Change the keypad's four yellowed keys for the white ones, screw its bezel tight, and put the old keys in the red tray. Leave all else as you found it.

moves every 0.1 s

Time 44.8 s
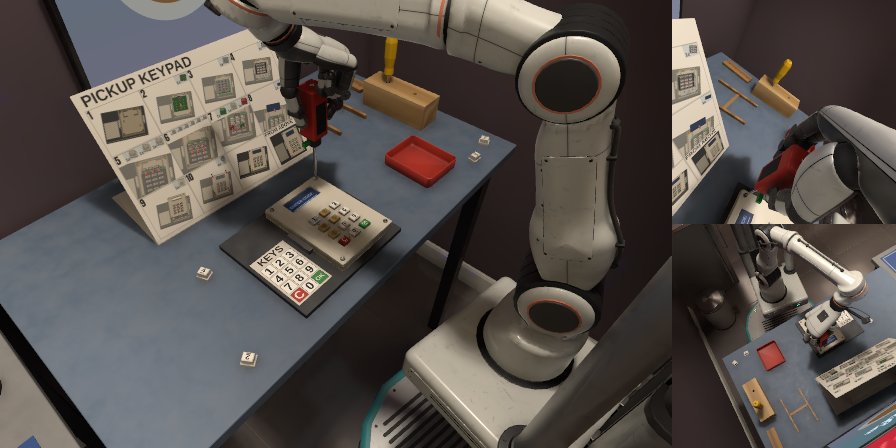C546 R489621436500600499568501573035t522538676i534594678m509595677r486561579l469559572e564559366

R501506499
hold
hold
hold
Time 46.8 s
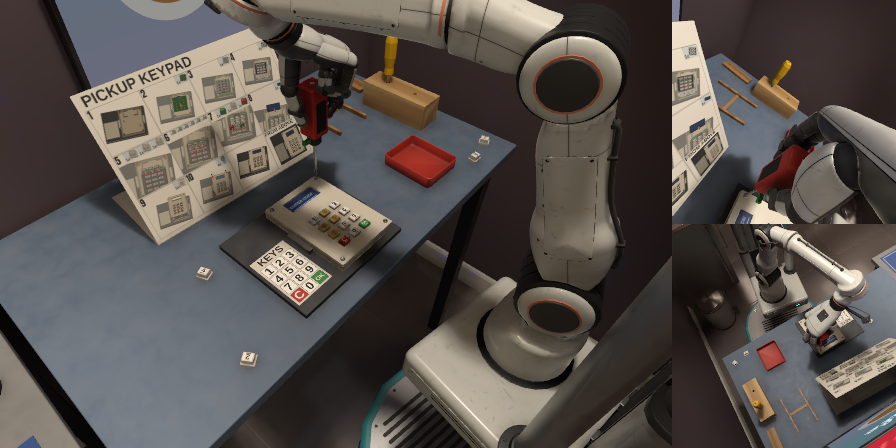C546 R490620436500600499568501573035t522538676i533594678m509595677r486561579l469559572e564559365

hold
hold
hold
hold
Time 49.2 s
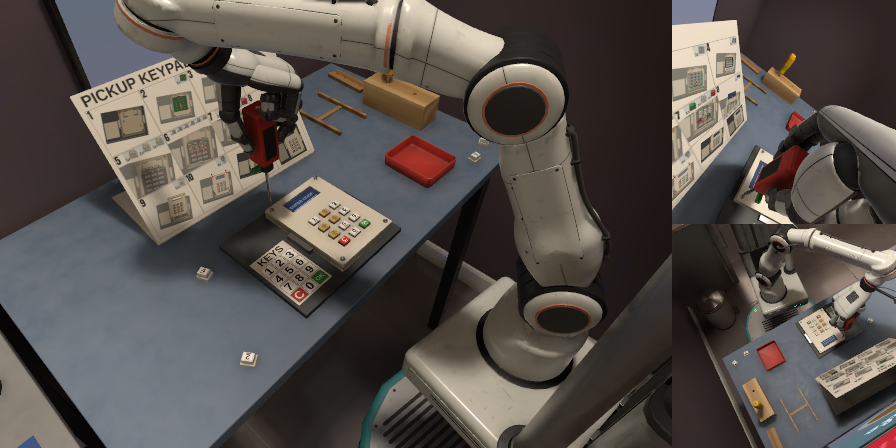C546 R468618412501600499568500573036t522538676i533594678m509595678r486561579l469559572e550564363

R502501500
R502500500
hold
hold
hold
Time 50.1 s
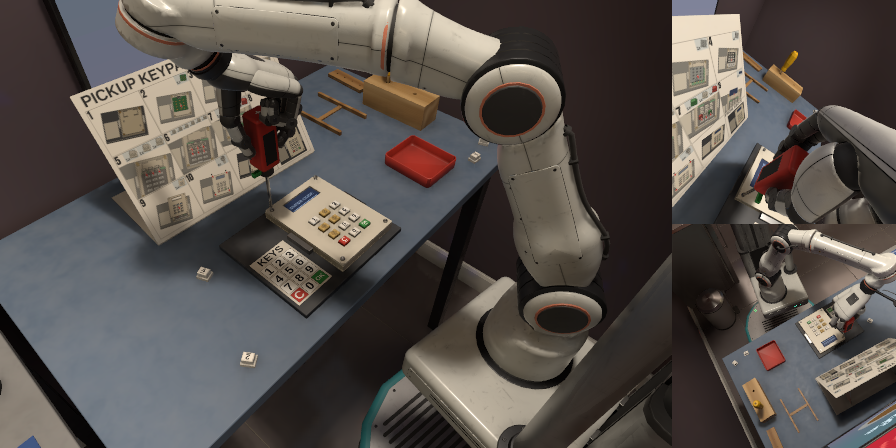C546 R468620412502600498568500573036t522538676i533594678m509595678r486561579l469559572e549565363

R502507500
R502507500
R501508499
R501507499
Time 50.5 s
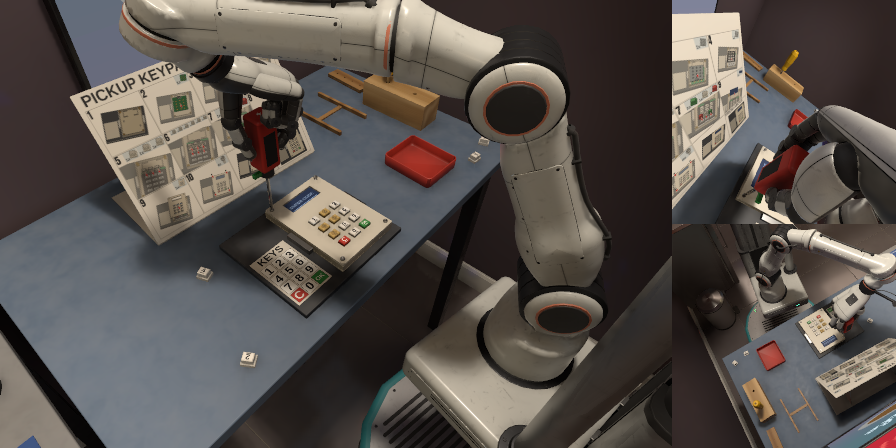C546 R468621412501600498568501573035t522538676i533594678m509595677r486561579l469559572e550564363

hold
hold
hold
hold
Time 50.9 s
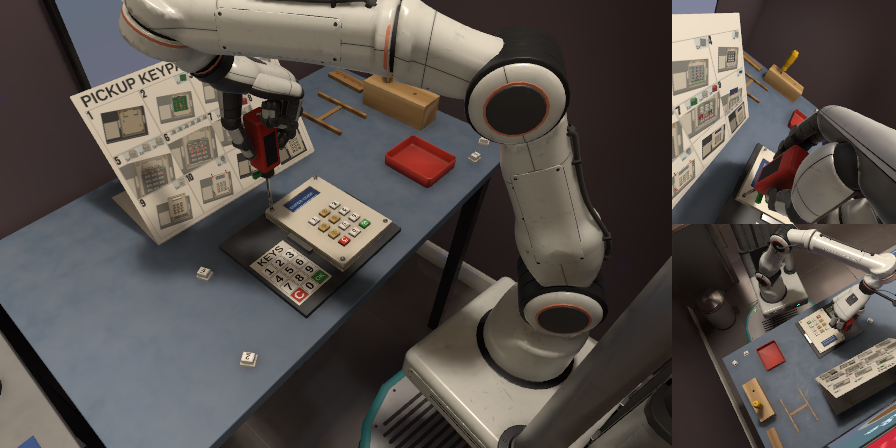C546 R468621412501600498568501573035t522538676i533594678m509595677r486561579l469559572e550564363

R501508500
hold
hold
R501508499
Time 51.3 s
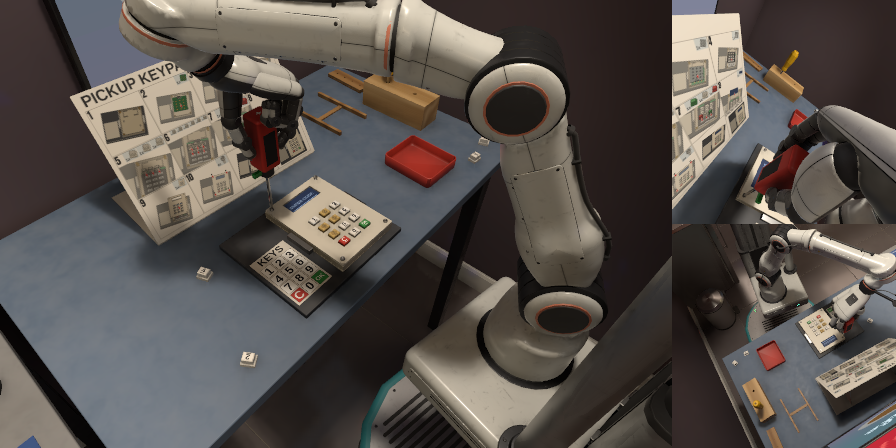C546 R468621412501600498568501573035t522538676i533594678m509595677r486561579l469559572e550564363

hold
hold
hold
R501508499
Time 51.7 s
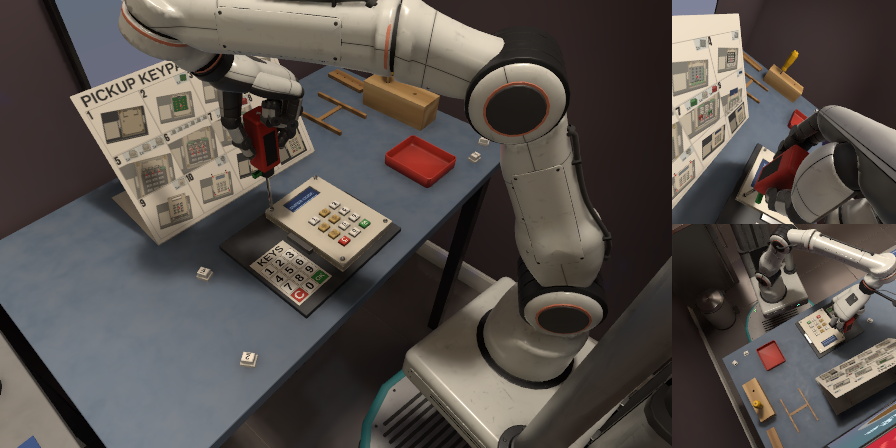C546 R468621412501600498568501573035t522538676i533594678m509595677r486561579l469559572e550564363

hold
hold
R501508500
hold
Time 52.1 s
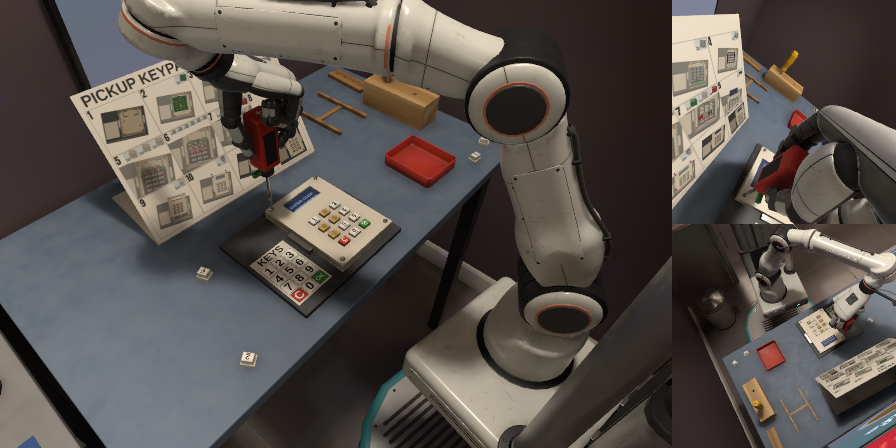C546 R468620412501600498568501573035t522538676i533594678m509595677r486561579l469559572e550564363

hold
hold
hold
hold
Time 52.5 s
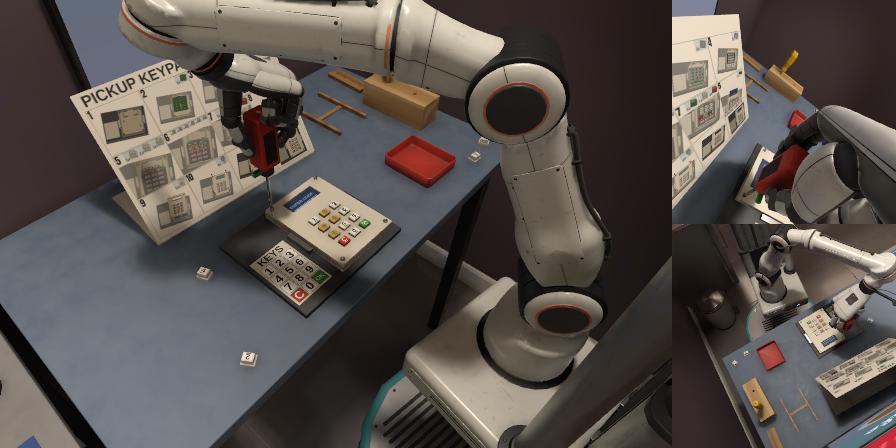C546 R468620412501600498568501573035t522538676i533594678m509595677r486561579l469559572e550564363

hold
R501509499
hold
hold
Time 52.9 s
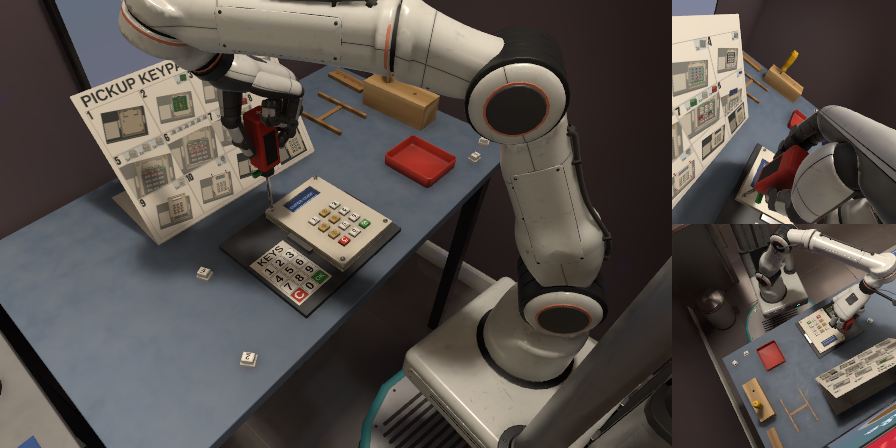C546 R468620412501600498568501573035t522538676i533594678m509595677r486561579l469559572e550564363

hold
hold
hold
hold
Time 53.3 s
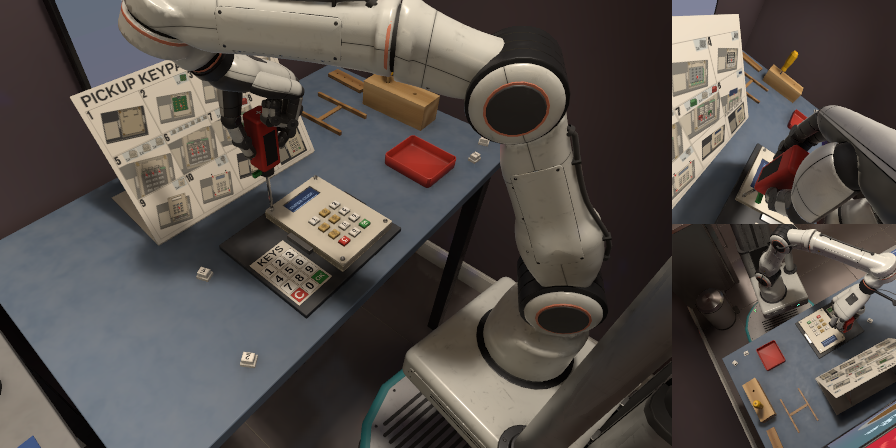C546 R468620412501600498568501573035t522538676i533594678m509595677r486561579l469559572e550564363

R501503500
R501498499
R501495500
R502492499
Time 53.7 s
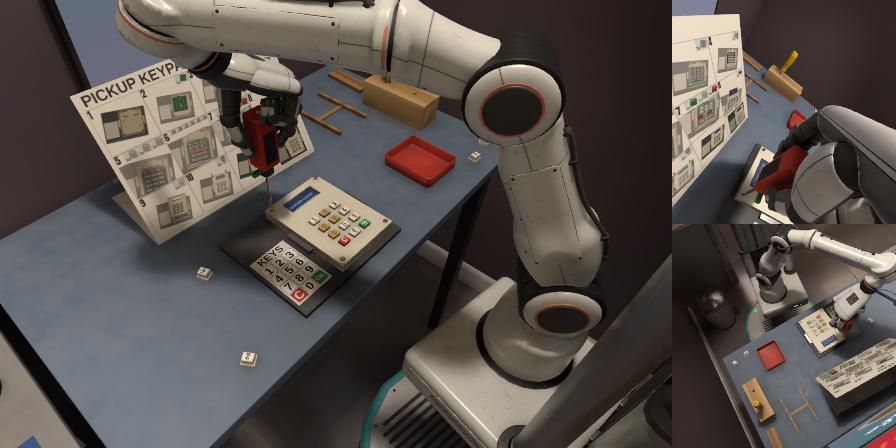C546 R468619412502600498568500573036t522538676i533594678m509595678r486561579l469559572e549565363

R506488497
R511485492
R519485483
R528488476500499500500
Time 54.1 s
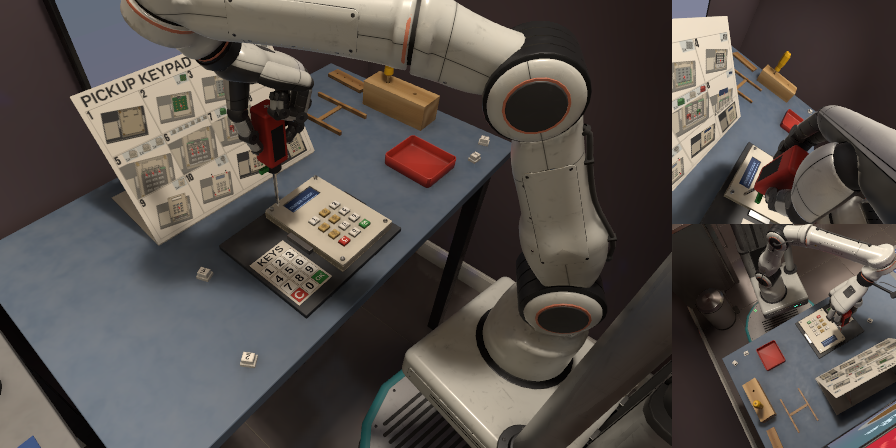C546 R474614407501600498568501573036t522538676i533594678m509595678r486561579l469559572e554562361

R536490469
R541492465500499500500
R543496462500498499500
R542499463
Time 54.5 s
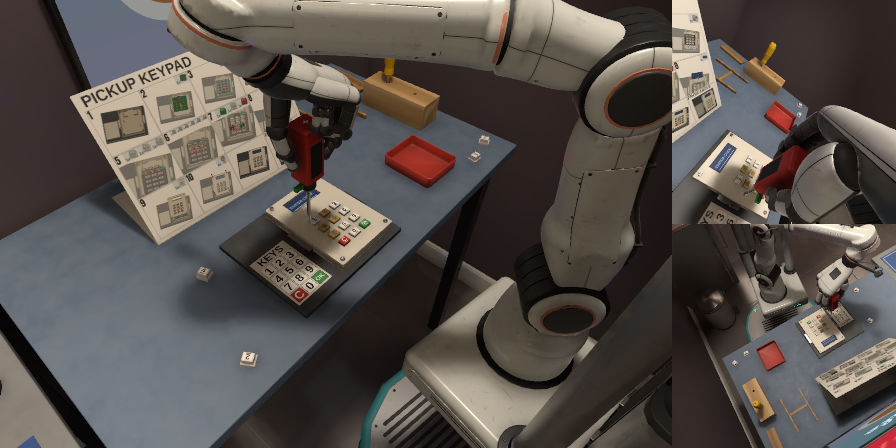C546 R491612392500600499566501575036t522538676i533594678m509595678r486561579l469559572e573556356

R538503467
R532506473499499499500
R522510482
R514512489
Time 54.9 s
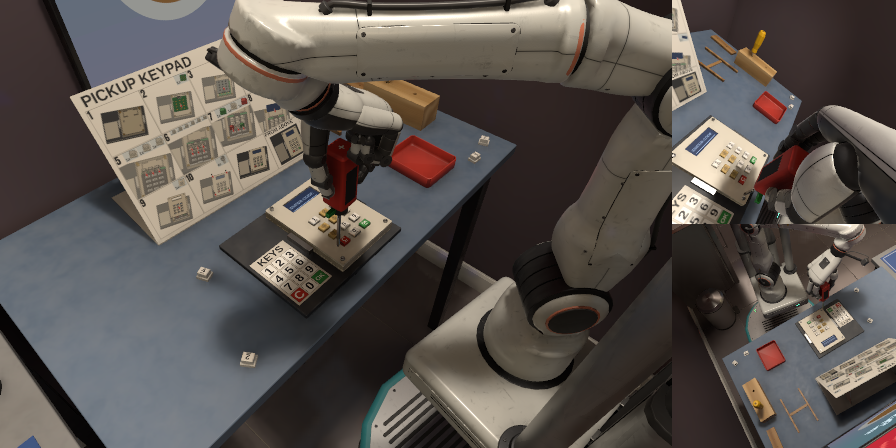C546 R503615382500600499565501576036t522538676i533594678m509595678r486561579l469559572e588555354

R506509496
R502504499
R501502500
R501502501499500499500
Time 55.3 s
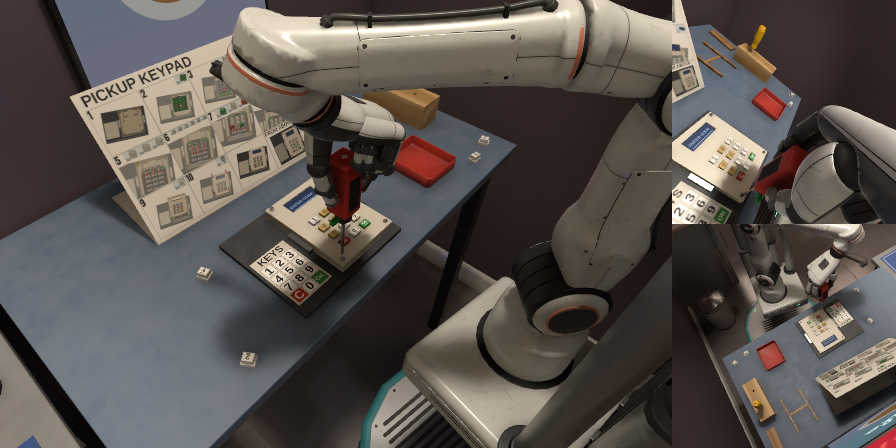C546 R504618381501600498565500576036t522538676i533594678m509595678r486561579l469559572e589555354

hold
hold
hold
R501502500
R501505500
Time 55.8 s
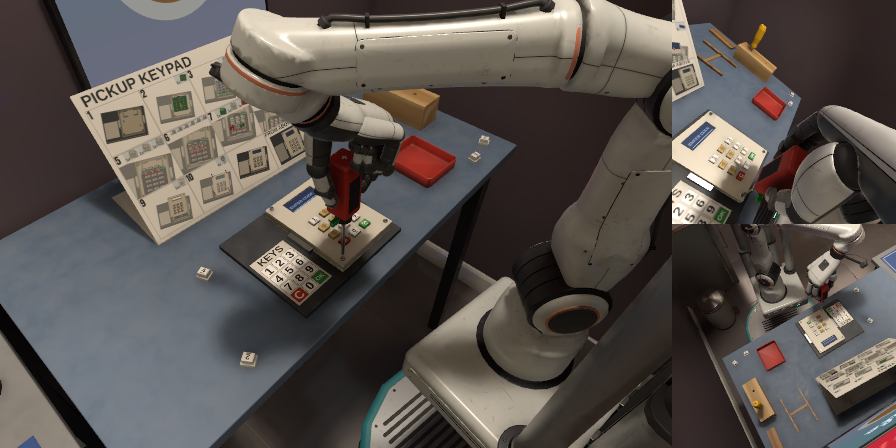C546 R504619381502600498565500576036t522538676i533594678m509595678r486561579l469559572e588555354

R501506500
R501506501
R501507501
R502508500
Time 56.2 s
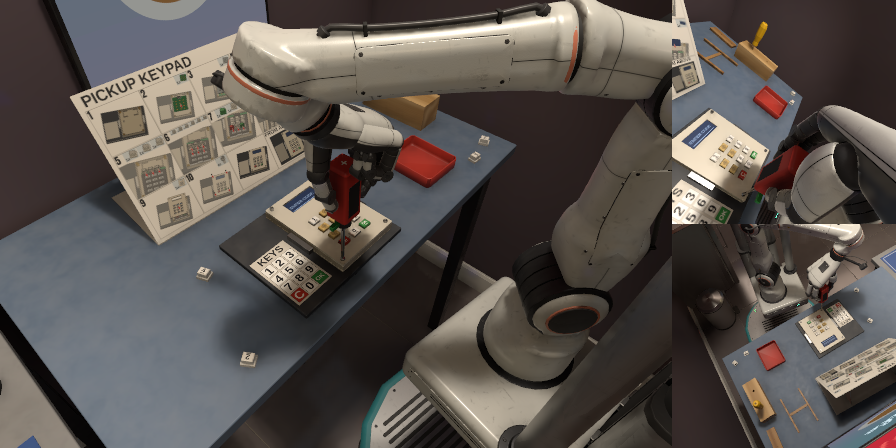C546 R504621381502600498565500576035t522538676i533594678m509595678r486561579l469559572e588555354

R502509500500501500500
hold
hold
hold
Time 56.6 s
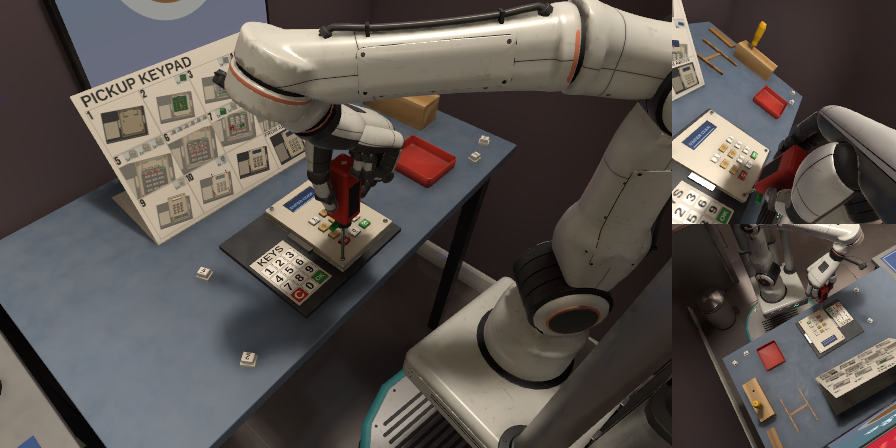C546 R504621381501600498566501575035t522538676i533594678m509594677r486561579l469559572e589555354

hold
hold
hold
hold
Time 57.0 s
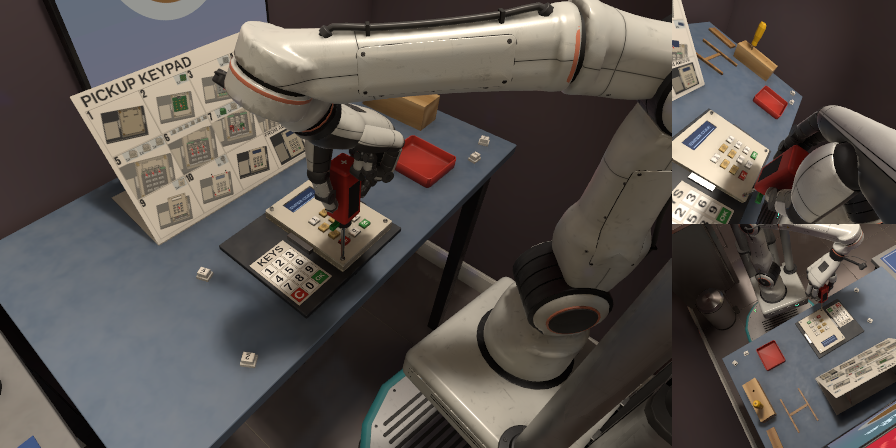C546 R504621381501600498566501575035t522538676i533594678m509594677r486561579l469559572e589555354

R501509500
hold
R501509500
hold
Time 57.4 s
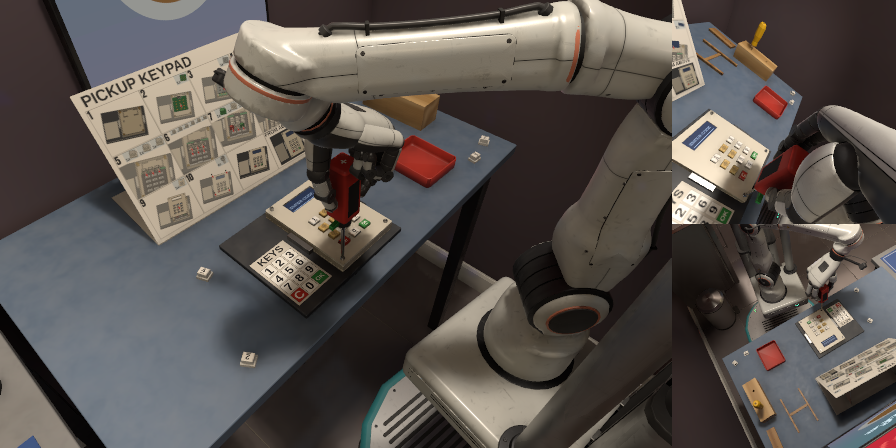C546 R504621382501600498566501575035t522537676i533594678m509594677r486561579l469559572e589555354

R502509499
R502509499
hold
R501509500
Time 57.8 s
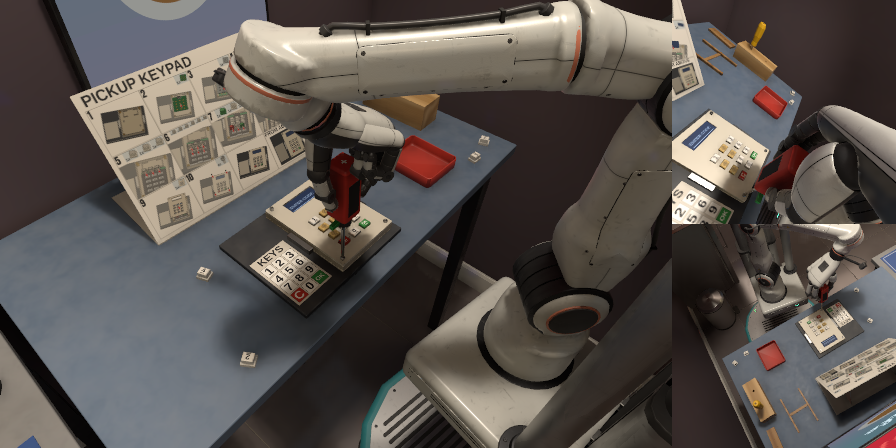C546 R504621381501600499566501575035t522537676i533594678m509594677r486561579l469559572e589555354

R501508500
hold
hold
hold
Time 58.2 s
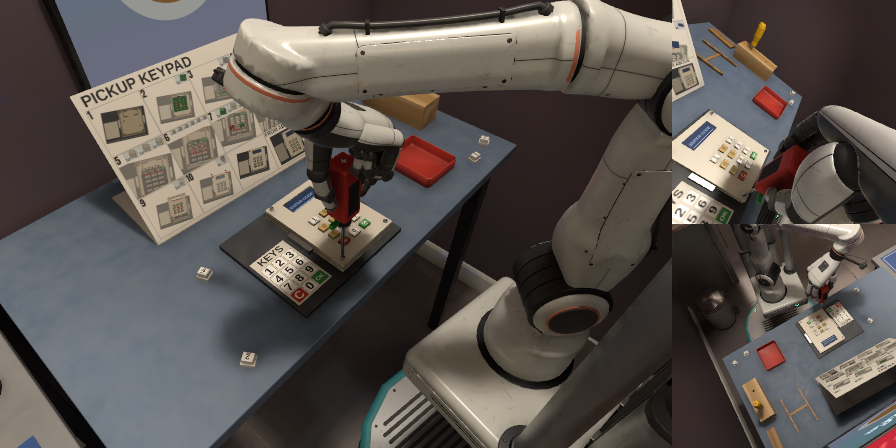C546 R504620381501600499566501575035t522537676i533594678m509594677r486561579l469559572e589555354

hold
hold
hold
hold
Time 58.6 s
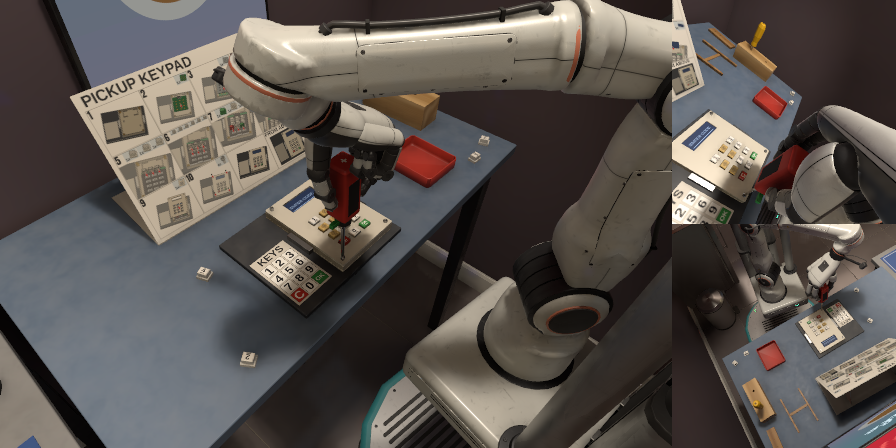C546 R504620381501600499566501575035t522538676i533594678m509594677r486561579l469559572e589555354

hold
hold
hold
hold
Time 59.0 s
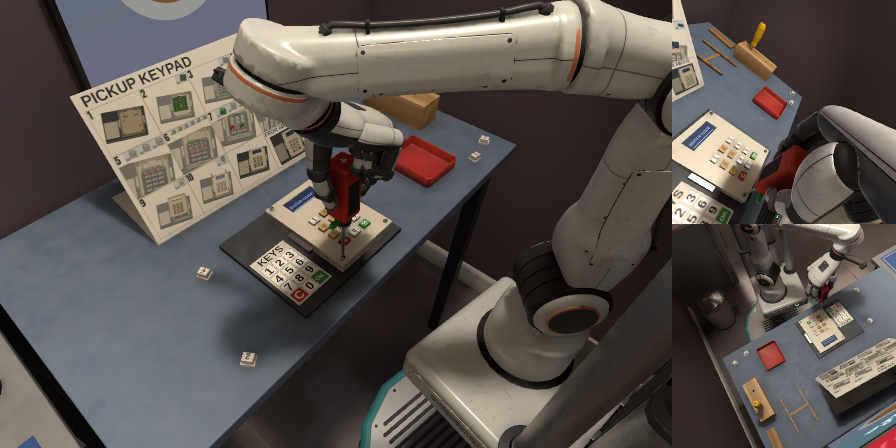C546 R504620381501600499566501575035t522537676i533594678m509594677r486561579l469559572e589555354

hold
R501504500
R501498500
R501495500
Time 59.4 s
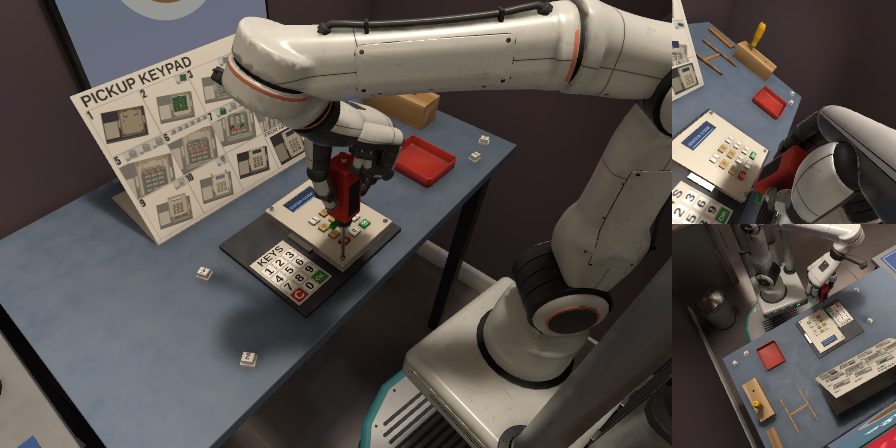C546 R504620381502600498566500575036t522537676i533594678m509595678r486561579l469559572e588555354

R502493501
R504488504
R508485508
R515486517
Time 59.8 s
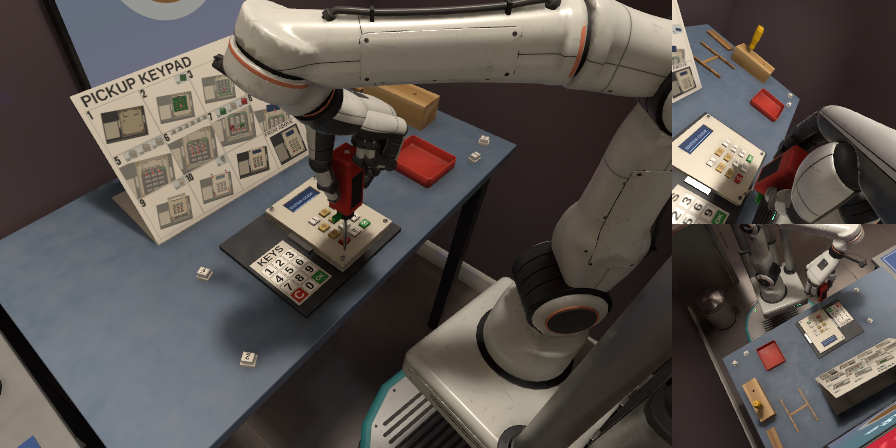C546 R505616383502600498566500575036t522538676i533594678m509595678r486561579l469559572e590555354

R523488525
R530491533
R534495537
R532501534
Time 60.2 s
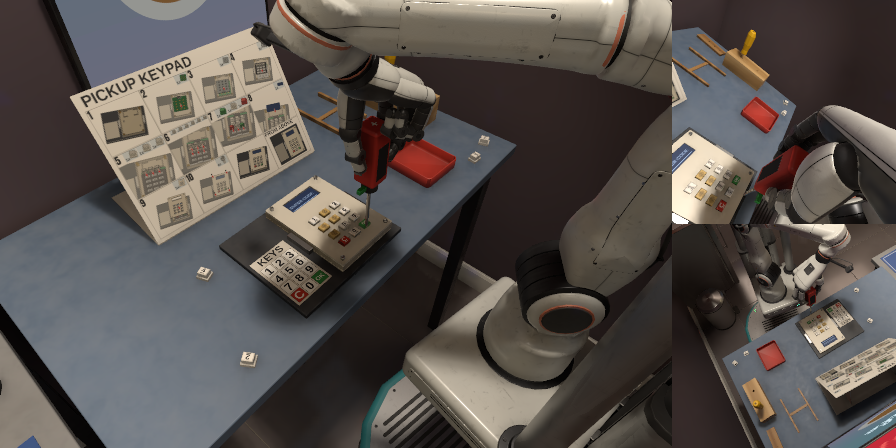C546 R517612396501600497566501575036t522538676i533594678m509595678r486561579l469559572e600556352

R527505529
R518510519
R510512511
R504509505
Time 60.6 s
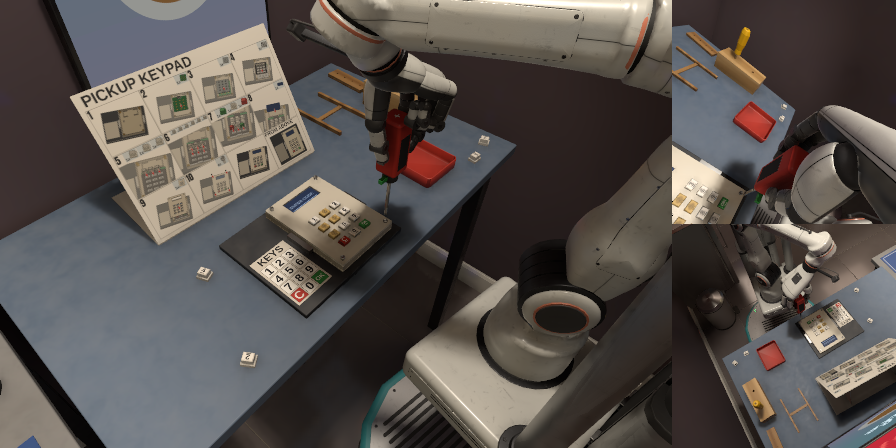C546 R525616405501600497566501575036t522538676i533594678m509595678r486561579l469559572e605557349

R501504502
R500502500
hold
R501501500
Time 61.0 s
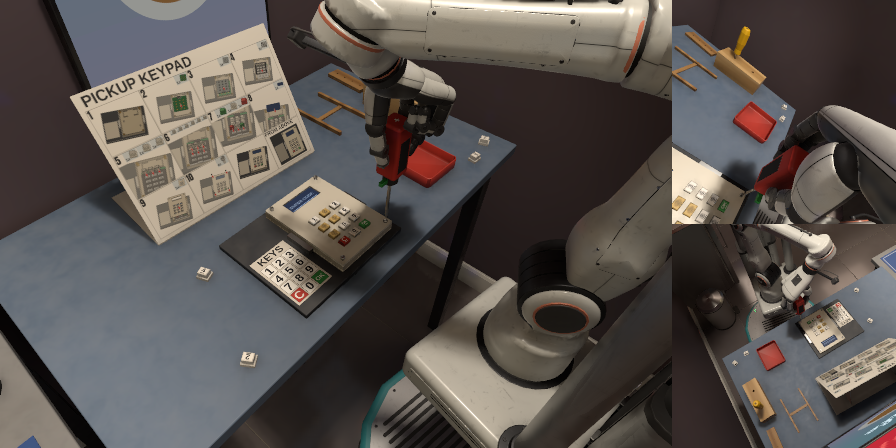C546 R525618405502600498566500575036t522538676i533594678m509595678r486561579l469559572e605557349

hold
R501499500
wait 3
R500499501
R500500501
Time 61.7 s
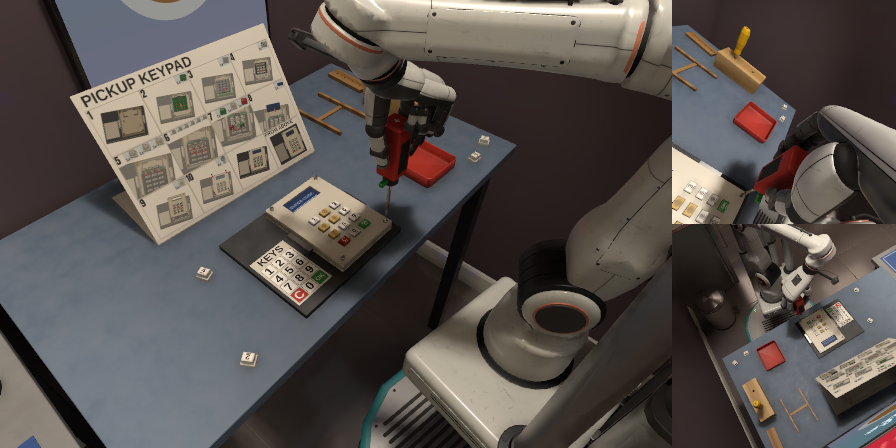C546 R525618405502600498566500575036t522538676i533594678m509595678r486561579l469559572e605557349

hold
hold
hold
R501500501
R501503501500499500500
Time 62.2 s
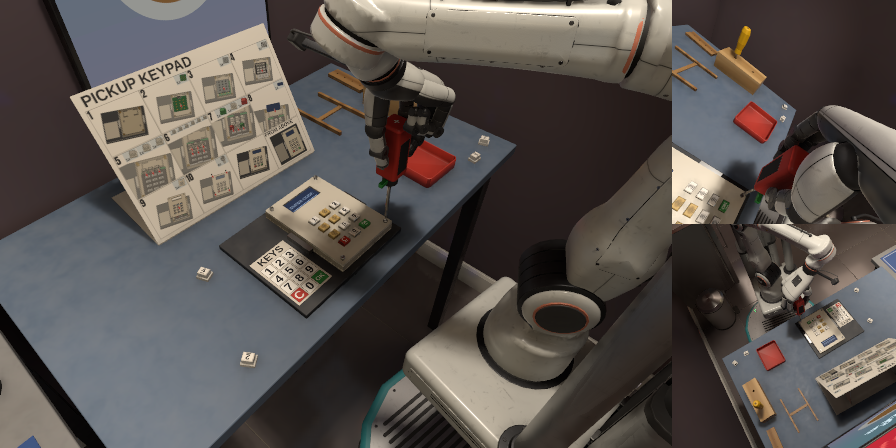C546 R525619406502600498566500575036t522538676i533594678m509595678r486561579l469559572e605557349

R501505500
R501506500
R501507500
R501508500
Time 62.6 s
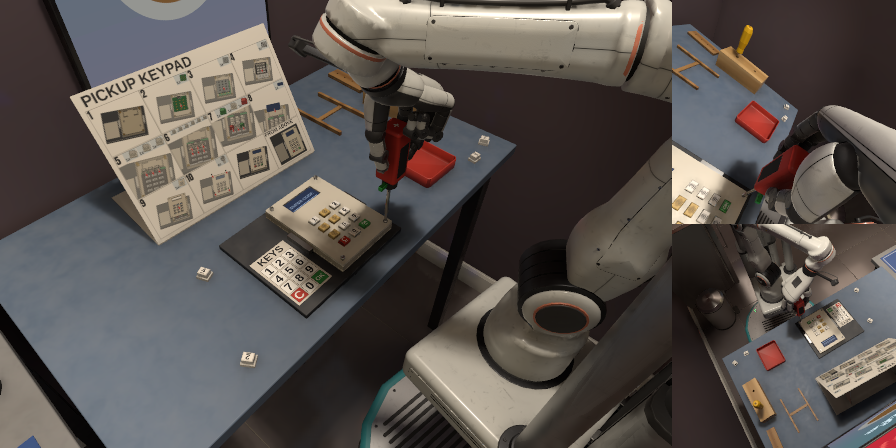C546 R525621406502600498565500576035t522538676i533594678m509595678r486561579l469559572e605557349

R501509500
hold
hold
hold
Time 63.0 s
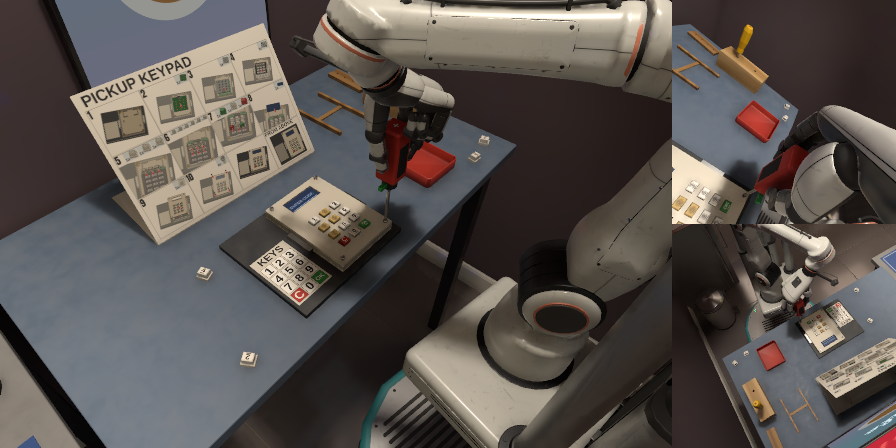C546 R525621406501600498565500576035t522538676i533594678m509595677r486561579l469559572e605557349

hold
hold
hold
hold
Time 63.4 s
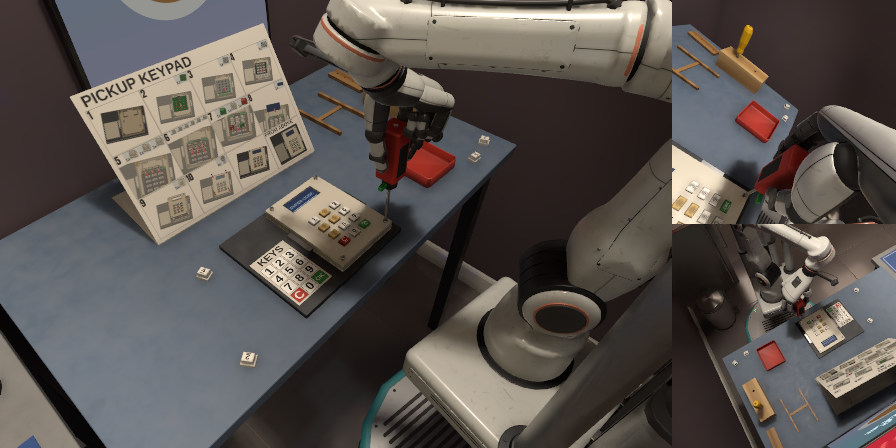C546 R525621406501600498565500576035t522538676i533594678m509595677r486561579l469559572e605557349

hold
hold
hold
hold
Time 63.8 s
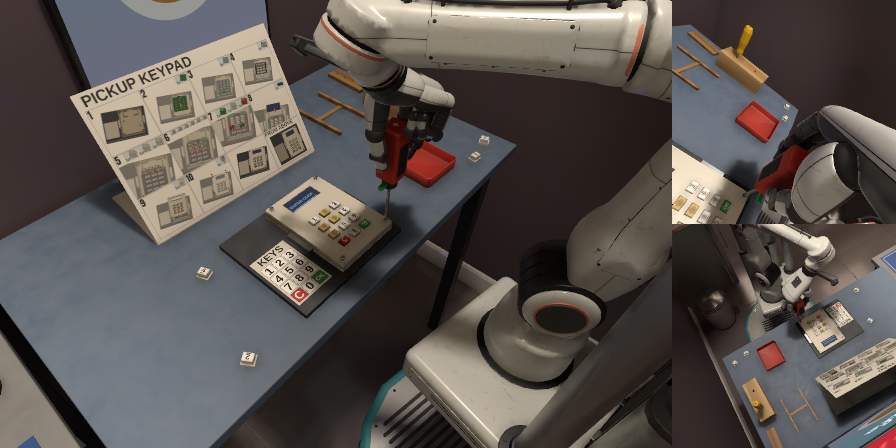C546 R525621406501600499565500576035t522538676i533594678m509595677r486561579l469559572e605557349

R501508499
hold
hold
hold
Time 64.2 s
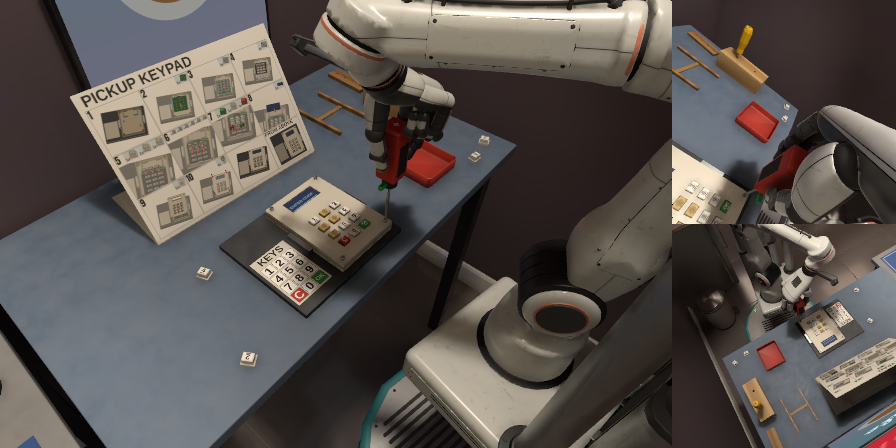C546 R525621406501600499565500576035t522538676i533594678m509595677r486561579l469559572e605557349

hold
R501508500
hold
hold
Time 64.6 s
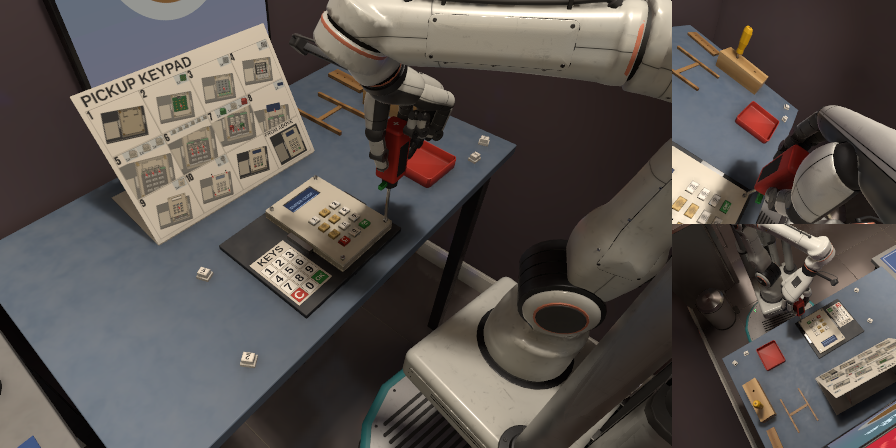C546 R525621406501600498565500576035t522538676i533594678m509595677r486561579l469559572e605557349

R501509499
hold
hold
hold
